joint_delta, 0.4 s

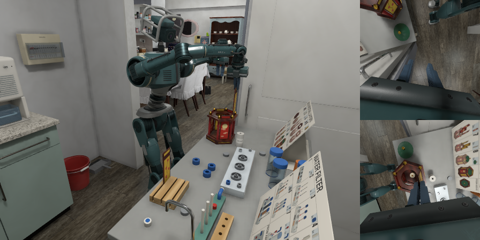R joints 114 -5 -109 50 130 -83 130, 526 86 1165, -4 20 -98, 98 18 0, 4. L joints 133 84 -101 128 -66 111 -62, 290 340 1183, 0 0 -100, -94 34 0, 36. Torso joints 465. Base. Camera 982 -1076 1436, -55 75 -37, 80 60 1

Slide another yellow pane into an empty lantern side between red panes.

R489504497512492515504496 B500500500
